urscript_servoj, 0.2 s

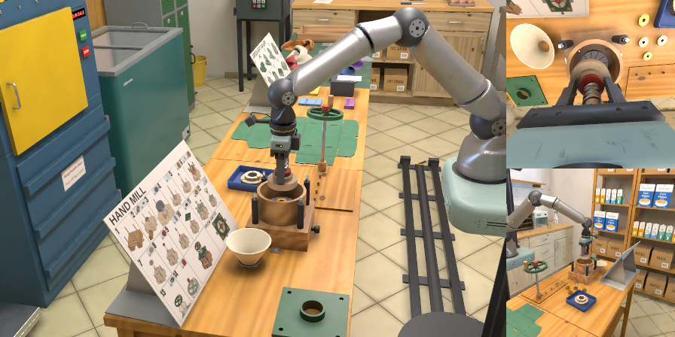R joints -15 40 14 79 -10 62 31, 591 248 195, 0 0 -100, 0 -100 0, 53. Torso joints 576. Base. Camera 382 1473 851, 20 -87 -46, -98 -22 -2
servoj([-0.2669, 0.6957, 0.2467, 1.3835, -0.1783, 1.0831, 0.5372])
rq_move(132)
set_torso([0.576])
set_base([0.000, 0.000, 0.0000])

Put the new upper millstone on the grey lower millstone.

servoj([-0.2553, 0.7212, 0.2371, 1.4059, -0.1826, 1.0350, 0.5288])
rq_move(155)
